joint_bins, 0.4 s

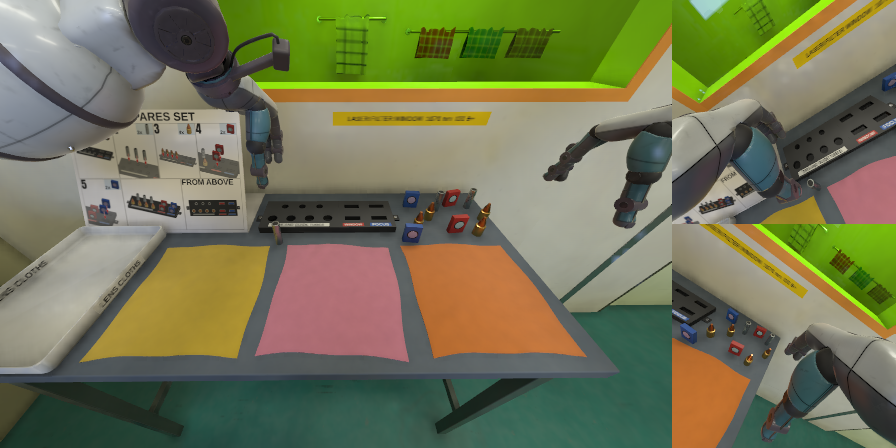R joints 46 132 -13 125 104 -33 34, 614 -443 189, 0 0 -100, 100 0 0, 119, tips 21 -14 152, 30 130 154, 6 130 155. L joints 129 49 -68 123 68 -97 68, 695 137 201, 0 0 -100, -100 0 0, 82, tips 21 -6 153, 30 -109 155, 6 -109 154. Torso joints 245. Base. Head 0 40. Camera 273 0 401, 77 0 -64, 0 -100 0

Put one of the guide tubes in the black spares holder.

129 128 128 128 128 128 128 255 128 128 128 128 128 128 128 128 128 122 133 122 137 121 134 134 110 128 119 128 128 137 128 128 137 128 127 128 128 128 128 128
